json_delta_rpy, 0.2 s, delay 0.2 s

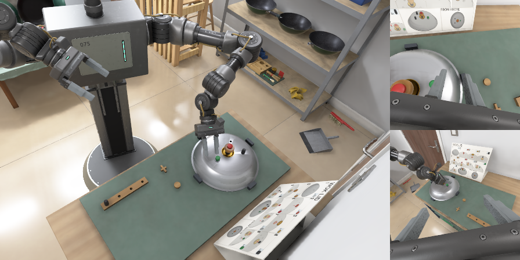R 399 -65 1322, 46 69 -56, 85 -53 5, 110. L 573 299 1009, 66 -9 -75, -14 -99 0, 34. Base. Camera 1082 -99 1904, -55 33 -77, 40 91 10

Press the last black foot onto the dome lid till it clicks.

{"left": {"position": {"x": -0.1, "y": -46.9, "z": 0.1}, "rotation": {"roll": 0.1, "pitch": -0.2, "yaw": -3.1}, "grip": 0.33}}
